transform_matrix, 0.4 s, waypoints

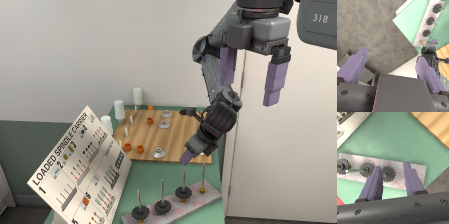R 317 -269 182, 14 -47 -87, -96 -28 0, 39. L 392 -3 538, 0 0 -100, 0 -100 0, 94. Base. Camera 757 310 738, -47 -74 -47, -84 54 -1
right matrix: 0.244 -0.959 0.144 0.317 -0.833 -0.283 -0.475 -0.269 0.496 -0.004 -0.868 0.182; gripper: 0.039
left matrix: 1.000 0.000 0.000 0.392 0.000 -1.000 -0.001 -0.003 0.000 0.001 -1.000 0.538; gripper: 0.094
base: 0.000 0.000 0.000

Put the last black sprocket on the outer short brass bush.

right matrix: 0.062 -0.997 0.039 0.233 -0.866 -0.074 -0.495 -0.392 0.496 -0.003 -0.868 0.159; gripper: 0.042
left matrix: 1.000 0.001 0.000 0.392 0.001 -1.000 0.001 -0.003 0.000 -0.001 -1.000 0.538
